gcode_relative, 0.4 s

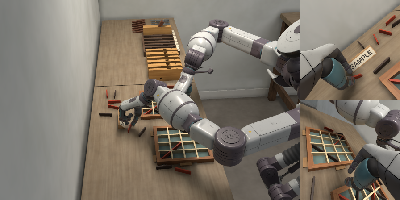R 661 -92 80, 6 8 -100, 68 73 10, 5, tips 21 40 153, 24 76 155, 9 54 92. L 919 -44 38, 7 -1 -100, -98 17 -7, 1, tips 21 -42 153, 24 -74 155, 9 -54 93. Base. Camera 898 1373 1109, -5 -83 -55, -100 7 -2

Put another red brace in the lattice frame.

T1 G91 G1 X6.0 Y-91.2 Z-0.2 A-0.5 B0.0 C9.0 S4.9
T2 G91 G1 X0.3 Y0.2 Z-12.8 A0.0 B0.0 C0.0 S0.0
T2 M100 (thumb) 0.2 -4.0 0.1
T2 M100 (index) 0.3 5.6 0.2
